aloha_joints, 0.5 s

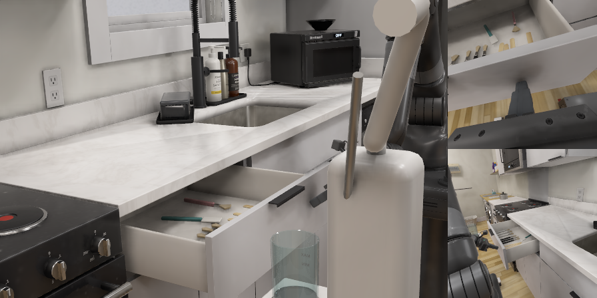R joints -99 36 -5 126 -72 53 156, 191 443 66, 79 2 -61, 3 -100 0, 0. Camera -449 1756 574, 56 -79 -24, -82 -56 -4
[-1.730, 0.623, -0.091, 2.202, -1.255, 0.921, 2.729, 0.00]

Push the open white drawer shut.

[-1.588, 0.639, -0.190, 2.184, -1.430, 0.796, 2.705, 0.00]
